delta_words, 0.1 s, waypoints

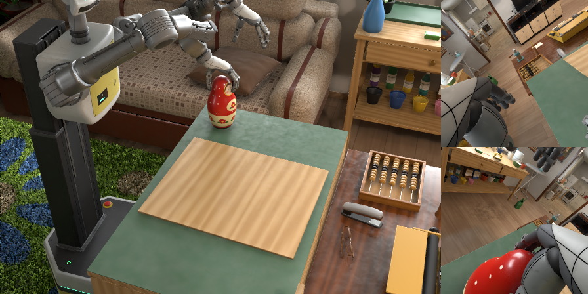R -3 1125 1851, 0 100 0, 100 0 6, 73, tips 12 8 134, 25 96 136, 6 99 135, -11 93 131. L 106 983 1946, 0 100 0, -96 0 29, 104, tips 9 10 133, 25 -112 135, 6 -113 135, -11 -113 131. Base. Camera 1297, 0 61 79, 100 1 0

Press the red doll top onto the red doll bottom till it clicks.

R up 11 tipaway 0 close 15t503539493i498479499m500486499r500496500 L right 1 tipaway 0
